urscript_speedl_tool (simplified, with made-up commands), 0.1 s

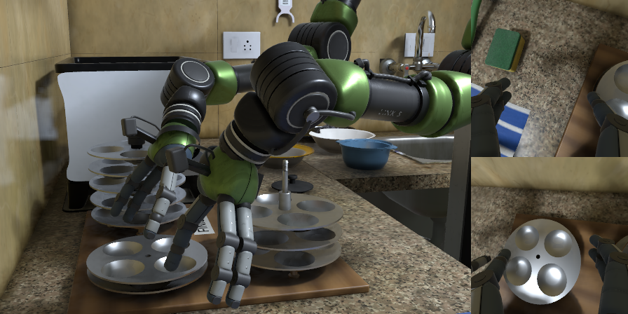R -145 252 724, -44 83 -34, -46 11 88, 123, tips 0 -71 145, 12 69 146, -12 69 146. L -44 257 550, -31 90 -31, -50 13 86, 120, tips 0 69 145, 12 -68 147, -12 -68 147. Camera 1188, 0 22 98, 100 0 0

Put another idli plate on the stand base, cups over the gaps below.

right: speedl(in_tool([-0.013, 0.006, 0.016, 0.00, 0.00, 0.00]), a=5)
right: rq_move(7)
right: set_thumb([0.000, 0.000, 0.000])
right: set_index([0.000, 0.000, 0.000])
right: set_middle([0.000, 0.000, 0.000])
left: speedl(in_tool([-0.009, 0.000, 0.020, 0.00, 0.00, 0.00]), a=5)
left: rq_move(11)
left: set_thumb([0.000, 0.000, 0.000])
left: set_index([0.000, 0.000, 0.000])
left: set_middle([0.000, 0.000, 0.000])
